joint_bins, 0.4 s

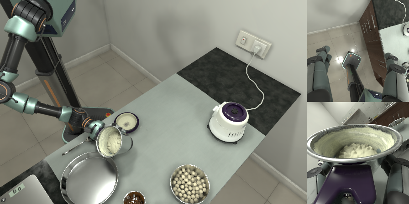R joints -36 49 98 -75 -44 -105, 436 -584 132, 86 -50 -7, -45 -70 -56, 95, tips 0 -61 146, 12 53 147, -12 50 147. L joints 52 110 137 -54 94 -19, 299 327 536, 40 -6 -91, 40 -89 23, 126, tips 0 75 145, 12 -74 147, -12 -74 147. Torso joints 867. Camera 606 -1009 940, -2 64 -77, 100 5 2

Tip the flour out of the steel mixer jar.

128 127 129 128 128 128 163 128 128 128 128 128 128 128 128 128 128 129 128 128 127 128 255 128 128 128 128 128 128 128 128 128 128
